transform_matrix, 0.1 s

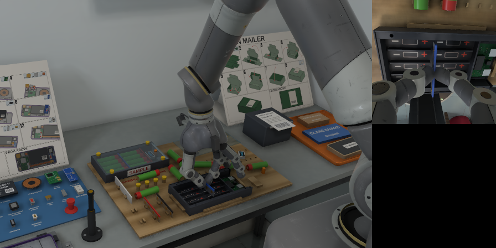R 508 46 63, -6 -13 -99, 4 -99 12, 0, tips 0 -11 175, 30 94 176, 0 10 177, -30 95 176. Camera -261 594 720, 75 -47 -47, -49 -87 7
matrix: 0.997 0.043 -0.060 0.508 0.035 -0.991 -0.126 0.046 -0.065 0.123 -0.990 0.063; gripper: 0.000; thumb: 0.000 -0.011 0.175; index: 0.030 0.094 0.176; middle: 0.000 0.010 0.177; ring: -0.030 0.095 0.176

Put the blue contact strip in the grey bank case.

matrix: 0.998 0.041 -0.045 0.511 0.035 -0.993 -0.117 0.046 -0.050 0.115 -0.992 0.062; thumb: 0.000 -0.005 0.173; middle: 0.000 0.001 0.173; ring: -0.030 0.095 0.177
